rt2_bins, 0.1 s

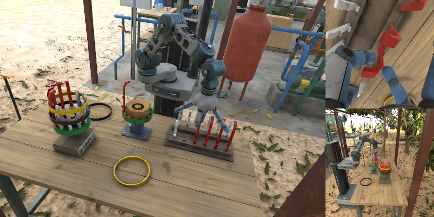R 444 296 160, 0 0 -100, 98 -19 0, 20, tips 0 -20 157, 124 0 138, 0 19 157, -124 0 138. Base. Camera 1211 314 714, -80 -21 -56, -32 94 10

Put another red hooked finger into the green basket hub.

0 128 128 128 128 128 128 236 128 129 128 128 128 128 128 127 128 128 128 128 128 128 128
